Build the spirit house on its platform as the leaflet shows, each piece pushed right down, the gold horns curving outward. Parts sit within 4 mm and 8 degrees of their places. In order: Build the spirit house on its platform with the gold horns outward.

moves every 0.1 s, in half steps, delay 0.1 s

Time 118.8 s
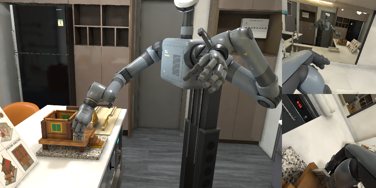C516 R430622493461592503494500400005t517535624i524556626m506557625r487541566e473573601 L540539420429566475478512597096t517513622i529394623m506393625r482393621e636565479

Rt505534483i498479490m500483491
R499504502r500500497
R499508502t505534483m500484491r500500497
R501512502i498480491r500500497
R499518502r500500497
R499522502
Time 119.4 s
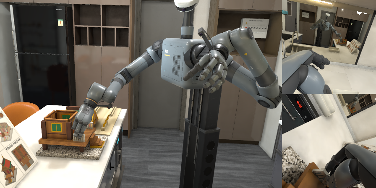C516 R430623493461592502494500400002t516537623i524555625m506555624r487541561e474574601 L540539420429566475478512597096t517513622i529394623m506393625r482393621e636565479

R499526504r500501497
hold
R499524504
R499520504r500501499
R499514504
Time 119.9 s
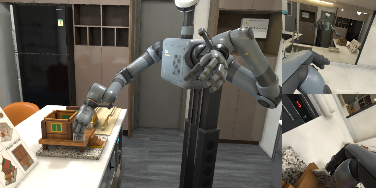C516 R430623493460592502494499400002t516537623i524555625m506555624r487542557e474574601 L541539420429566475478512597096t517513622i529394623m506393625r482393621e636565479

R499508504
R499504504
R499502504
hold
hold
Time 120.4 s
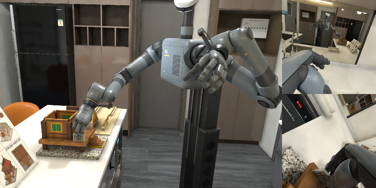C516 R430623493461592503494500400002t516537623i524555625m506555624r486542557e474574601 L540539420429566475478512597096t517513622i529394623m506393625r482393621e636565479

Rt502518493i499489496m500491496
Rt499500500i500499500m500499500
Rt500499500i500501500m500501500
R499504502t500499500i500501500m500501500
Rt500499499i500502499m500502499
Rt500498499i500502499m500502499
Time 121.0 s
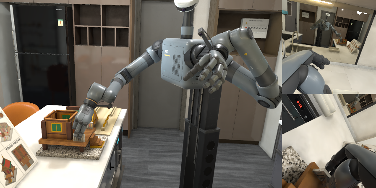C516 R430623493461592503494500400007t516534623i524557626m506557625r486542557e474574601 L540539420429566475478512597096t517513622i529394623m506393625r482393621e636565479

Rt501492500i501512500m500509500r500499504
Rt501487500i501515499m500514500r500499505
Rt501484501i502516500m500516501r500499505
Rt500489500m500511500r500499505
Rm500506500r500499505
